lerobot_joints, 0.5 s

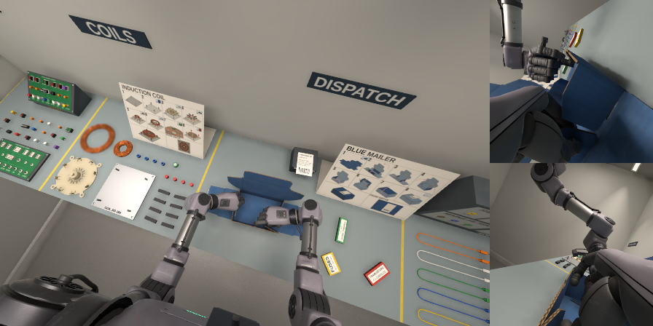R joints 2 -4 74 63 -100 -98, 282 -40 918, -28 49 -82, -10 84 53, 29, tips 16 16 108, 24 76 109, 5 44 74, -11 40 66, -27 38 59. L joints -14 -3 93 56 -61 -121, 359 95 895, 52 -20 -83, 3 98 -22, 0, tips 15 -42 123, 21 -53 125, 5 -55 124, -12 -43 56, -28 -40 51. Torso joints 700. Base. Camera 214 16 1788, 35 10 -93, 28 -96 0
{"right_j1.pos": 2.0, "right_j2.pos": -3.6, "right_j3.pos": 73.8, "right_j4.pos": 62.7, "right_j5.pos": -100.2, "right_j6.pos": -97.5, "right_grip.pos": 30, "right_thumb_x.pos": 15.5, "right_thumb_y.pos": 16.4, "right_thumb_z.pos": 108.1, "right_index_x.pos": 23.6, "right_index_y.pos": 76.3, "right_index_z.pos": 109.2, "right_middle_x.pos": 5.0, "right_middle_y.pos": 43.6, "right_middle_z.pos": 74.1, "right_ring_x.pos": -11.3, "right_ring_y.pos": 40.1, "right_ring_z.pos": 66.1, "right_little_x.pos": -27.0, "right_little_y.pos": 37.5, "right_little_z.pos": 59.3, "left_j1.pos": -14.2, "left_j2.pos": -2.8, "left_j3.pos": 93.4, "left_j4.pos": 56.3, "left_j5.pos": -60.9, "left_j6.pos": -121.3, "left_grip.pos": 0, "left_thumb_x.pos": 14.6, "left_thumb_y.pos": -42.2, "left_thumb_z.pos": 123.3, "left_index_x.pos": 21.0, "left_index_y.pos": -53.4, "left_index_z.pos": 124.9, "left_middle_x.pos": 5.0, "left_middle_y.pos": -54.7, "left_middle_z.pos": 124.3, "left_ring_x.pos": -11.8, "left_ring_y.pos": -43.1, "left_ring_z.pos": 56.1, "left_little_x.pos": -27.7, "left_little_y.pos": -40.2, "left_little_z.pos": 50.8, "t1.pos": 700.5, "forward.pos": 0.0, "left.pos": 0.0, "turn_left.pos": 0.0}

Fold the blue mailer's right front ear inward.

{"right_j1.pos": 0.2, "right_j2.pos": 3.0, "right_j3.pos": 76.4, "right_j4.pos": 73.6, "right_j5.pos": -92.3, "right_j6.pos": -100.3, "right_grip.pos": 30, "right_thumb_x.pos": 15.6, "right_thumb_y.pos": 15.5, "right_thumb_z.pos": 108.1, "right_index_x.pos": 24.2, "right_index_y.pos": 76.4, "right_index_z.pos": 109.2, "right_middle_x.pos": 5.0, "right_middle_y.pos": 42.8, "right_middle_z.pos": 74.2, "right_ring_x.pos": -11.3, "right_ring_y.pos": 40.8, "right_ring_z.pos": 66.2, "right_little_x.pos": -27.0, "right_little_y.pos": 37.5, "right_little_z.pos": 58.7, "left_j1.pos": -13.9, "left_j2.pos": -2.7, "left_j3.pos": 92.3, "left_j4.pos": 56.3, "left_j5.pos": -60.7, "left_j6.pos": -121.5, "left_grip.pos": 0, "left_thumb_x.pos": 22.0, "left_thumb_y.pos": -69.5, "left_thumb_z.pos": 110.1, "left_index_x.pos": 19.6, "left_index_y.pos": -36.0, "left_index_z.pos": 116.8, "left_middle_x.pos": 5.0, "left_middle_y.pos": -38.5, "left_middle_z.pos": 115.2, "left_ring_x.pos": -11.7, "left_ring_y.pos": -43.2, "left_ring_z.pos": 56.1, "left_little_x.pos": -27.5, "left_little_y.pos": -40.2, "left_little_z.pos": 50.7, "t1.pos": 700.0, "forward.pos": 0.0, "left.pos": 0.0, "turn_left.pos": 0.0}
